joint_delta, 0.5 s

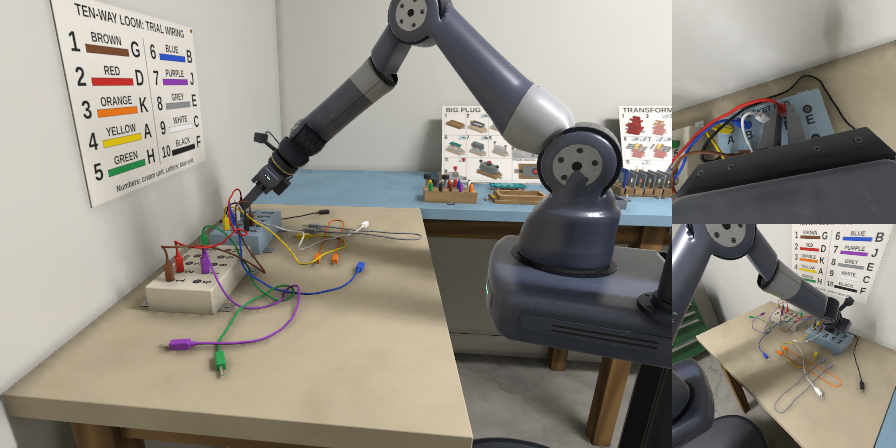R joints 11 55 72 58 20 -73, 736 -64 78, 68 17 -71, 23 -97 -1, 11. Torso joints 535. Base. Camera 193 771 349, 33 -89 -32, -94 -35 -1

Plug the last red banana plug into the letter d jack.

R499526497546486450489 B500500500
